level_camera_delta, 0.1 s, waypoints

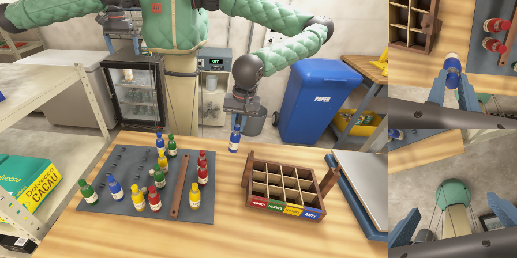R -308 244 856, 0 100 0, -98 0 18, 110. L 150 412 524, -1 100 0, -97 -1 25, 20. Base. Camera 643, 0 62 78, 100 1 0

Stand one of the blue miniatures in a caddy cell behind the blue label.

R499500500500500500500 L573507477499500499480 B500499500
